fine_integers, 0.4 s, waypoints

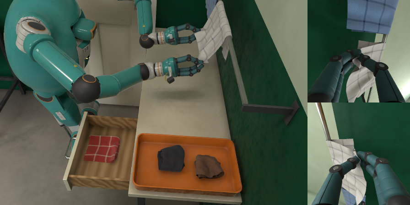R 664 -205 1114, 96 3 27, 27 2 -96, 0, tips 0 -4 146, 12 4 147, -12 3 147. L 659 7 1129, 96 2 28, -28 1 96, 0, tips 0 3 146, 12 -2 146, -12 -4 148. Base. Camera 524 -1055 1760, -3 69 -72, 100 8 4
66383,-20475,111362,-10132,9931,-12942,0,0,-383,14610,1152,406,14672,-1151,306,14731,65886,708,112889,9758,10154,13420,0,0,324,14571,1151,-245,14584,-1152,-407,14767,0,0,0

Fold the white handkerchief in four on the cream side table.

64132,-20608,111558,-11284,11056,-12349,0,0,1974,13187,1151,-1333,13772,-1152,-1600,13709,63784,695,112967,10936,11337,12780,0,0,-2040,13106,1151,1242,13793,-1152,1679,13615,14,5,-3
